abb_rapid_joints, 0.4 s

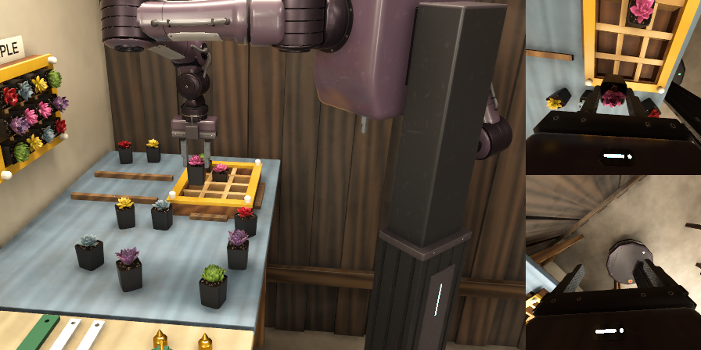R joints -29 6 10 140 24 -114 41, 277 -303 973, 0 -1 -100, -93 -36 0, 110. L joints 88 55 -108 108 -72 -7 -77, 426 248 945, 0 0 -100, -63 -78 0, 45. Torso joints 833. Base. Camera -611 787 1411, 74 -54 -40, -58 -81 2
T_ROB_R: MoveAbsJ [-29.4,5.9,9.6,140.5,24.3,-113.7,40.7], vmax, fine, tool0;
T_ROB_R: g_MoveTo 110.0;
T_ROB_L: MoveAbsJ [87.8,55.3,-107.7,108.0,-71.7,-7.1,-77.4], vmax, fine, tool0;
T_ROB_L: g_MoveTo 45.3;
Set_torso [832.8];
Set_base [0.0,0.0,0.0];

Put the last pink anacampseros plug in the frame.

T_ROB_R: MoveAbsJ [-29.5,5.8,9.6,140.6,24.4,-113.7,40.6], vmax, fine, tool0;
T_ROB_L: MoveAbsJ [85.1,39.8,-105.6,98.2,-72.0,-6.3,-72.8], vmax, fine, tool0;
T_ROB_L: g_MoveTo 42.8;
Set_base [-0.1,0.0,0.0];
